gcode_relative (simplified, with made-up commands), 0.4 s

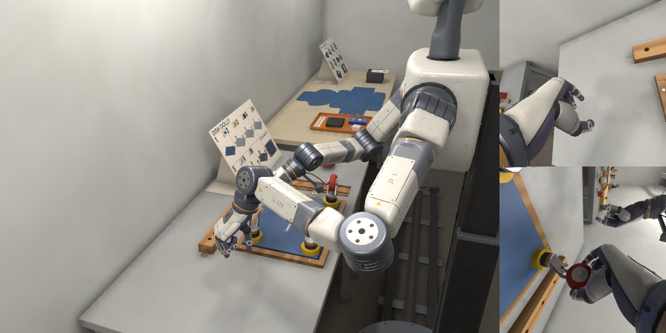R 532 138 145, 79 3 -61, -4 100 0, 38, tips 16 10 125, 15 81 125, 6 45 63, -10 43 56, -22 42 51. L 491 380 146, -21 -12 -97, -86 -46 25, 30, tips 15 -16 124, 15 -78 125, 6 -44 74, -10 -40 66, -21 -39 59. Base. Camera 88 1218 847, 35 -83 -44, -93 -37 -4

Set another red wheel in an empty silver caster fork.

T1 G91 G1 X0.0 Y0.1 Z-9.1 A0.0 B0.0 C0.0 S22.1
T2 G91 G1 X0.0 Y0.0 Z0.0 A0.0 B0.0 C0.0 S29.6
